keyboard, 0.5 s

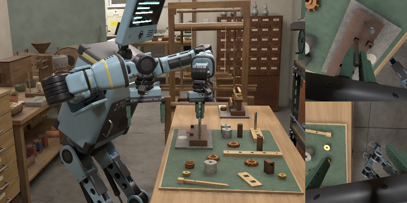R -35 407 1370, 0 100 0, -99 1 -14, 110. L 212 519 1804, 0 100 0, -99 0 -13, 11. Base. Camera 671, -1 24 97, 100 3 0

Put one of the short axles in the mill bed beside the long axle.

L> f6 x11
